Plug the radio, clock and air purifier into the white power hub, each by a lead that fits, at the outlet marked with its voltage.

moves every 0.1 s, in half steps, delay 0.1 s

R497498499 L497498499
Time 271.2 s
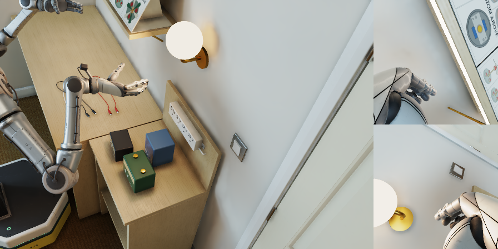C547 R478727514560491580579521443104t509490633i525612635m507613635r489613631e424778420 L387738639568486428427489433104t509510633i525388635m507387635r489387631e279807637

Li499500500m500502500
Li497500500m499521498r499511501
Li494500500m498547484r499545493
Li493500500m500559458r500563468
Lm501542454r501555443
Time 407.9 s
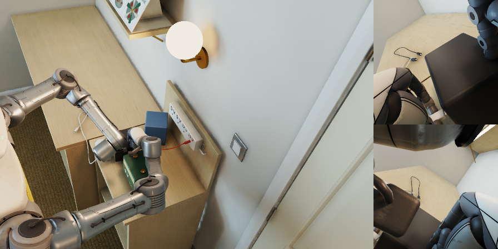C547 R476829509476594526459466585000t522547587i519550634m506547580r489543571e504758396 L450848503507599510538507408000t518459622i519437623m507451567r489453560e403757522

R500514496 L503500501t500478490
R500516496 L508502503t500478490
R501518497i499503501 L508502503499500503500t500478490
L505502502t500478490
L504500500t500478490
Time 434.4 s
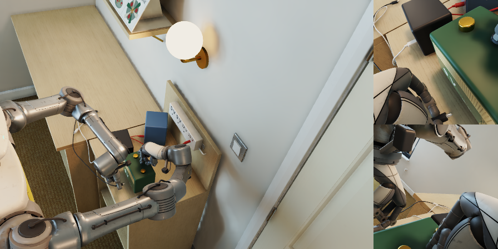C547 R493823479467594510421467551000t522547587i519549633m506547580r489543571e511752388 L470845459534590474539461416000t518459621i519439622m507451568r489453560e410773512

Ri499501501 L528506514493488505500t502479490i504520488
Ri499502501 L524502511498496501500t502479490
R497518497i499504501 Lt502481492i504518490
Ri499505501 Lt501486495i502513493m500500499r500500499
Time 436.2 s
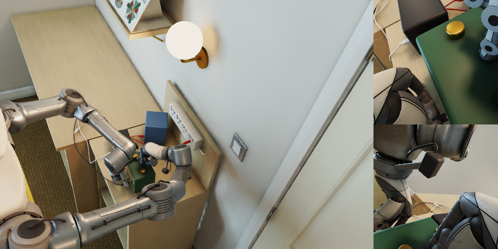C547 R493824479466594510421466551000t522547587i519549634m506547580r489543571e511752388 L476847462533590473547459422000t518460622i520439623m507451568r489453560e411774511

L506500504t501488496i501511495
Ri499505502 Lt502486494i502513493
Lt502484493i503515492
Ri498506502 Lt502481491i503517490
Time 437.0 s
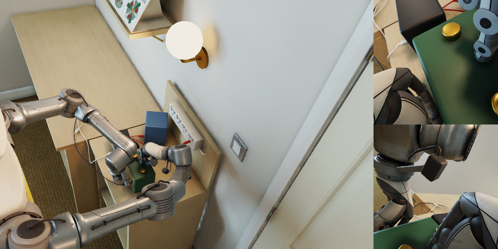C547 R493823478467594510421466551000t522547587i519550634m506547580r489543571e511752388 L477847463533590473547459422000t518459622i520439623m507451568r489453560e411774511

Ri498509502 L517500510t503477489i505521487
L521500513t503477489
L517500510t503477489
Ri498510503 Lt502477489
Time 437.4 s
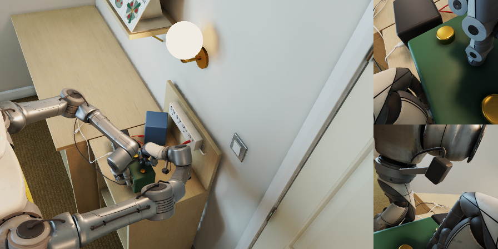C547 R493823478467594510421466551000t522547587i519550634m506547580r489543571e511752388 L479847464533590473547460421000t518460622i519439623m507451568r489453560e412773511

Lt502477489
Lt502477489
Lt502477489
Ri498510502 Lt502477489
Lt502477489
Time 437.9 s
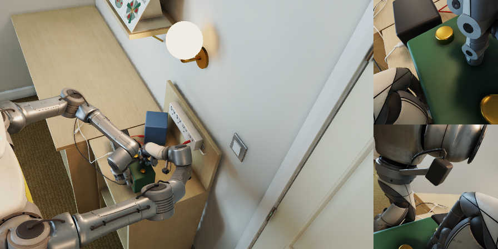C547 R493823478467594510421466551000t522548587i519551634m506547580r489543571e511752388 L479847464533590473547460421000t518460622i519439623m507451568r489453560e412773511

L508500503t502477489
Ri498511503 L501500502t502477489
Ri497511503 L496500500t502478489
L492500497t502477489
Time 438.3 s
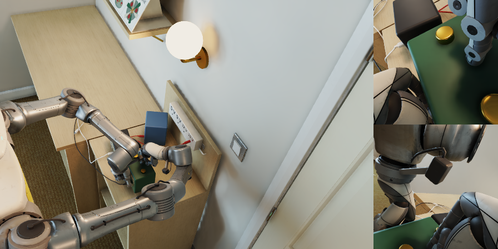C547 R493823478467594510421466551000t522548587i519551634m506547580r489543571e511752388 L479847464534590473547460421000t518460622i519439623m507451568r489453560e412773511

Ri498510502 Lt502477489
Ri498509502 L494500496t502480491i504519489
Ri498510502 Lt502478489i504521487
Ri497514503 Lt502478489
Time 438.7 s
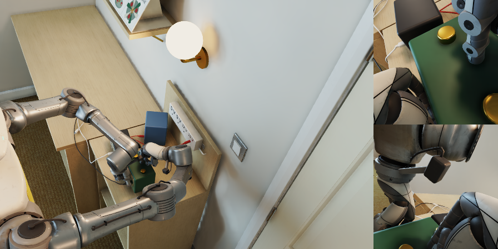C547 R493823478466594510421466551000t522548587i518553634m506547580r489543571e511752388 L478846464534590474547460421000t518459622i519439623m507451568r489453560e412773511

Ri498508503 Lt502483492i503516491
Ri498507503 Lt500494498i500506497
Lt500501500i499500500
Ri497510503 Li500499500
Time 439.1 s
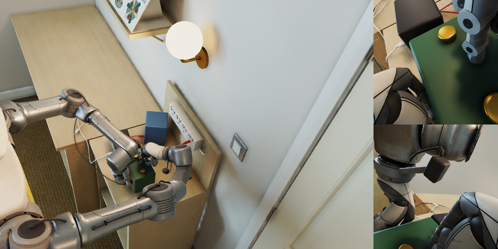C547 R493823478466594510421466551000t522548587i518553635m506547580r489543571e511752388 L478847463534590474547460421000t518459622i519439623m507451568r489453560e412773511

Ri498507502 Lt500501500i500499500
Ri498508502 Lt500501500i500499500
Lt499503500i499497500
Ri498508502 Lt499508500i499492500m500501504r500502503
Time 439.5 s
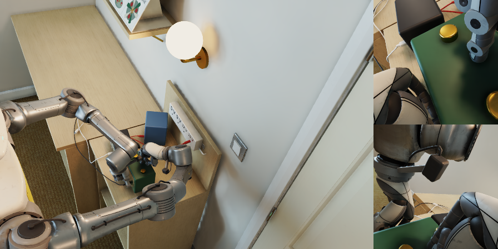C547 R493823478467594510421466551000t522548587i519552635m506547580r489543571e511752388 L478847463534590473547460421001t518461622i519437623m507451568r489453560e412773511

Ri498508502 Lt499508500i499491500m500502507r500503507
Li499495500m500502508r500503507
Lm499501507r500501507
Lm499500505
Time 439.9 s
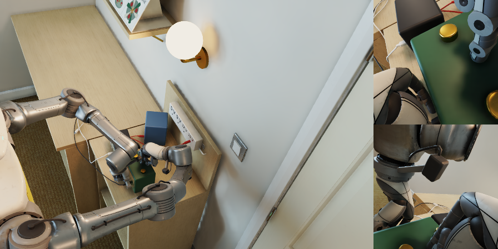C547 R493823478467594510421466551000t522548587i519551634m506547580r489543571e511752388 L478847463534590473547460421012t516469622i518429623m507453574r489456566e412773511

Lm500500504r500500503
L502500504
L503500503
Lr500500501
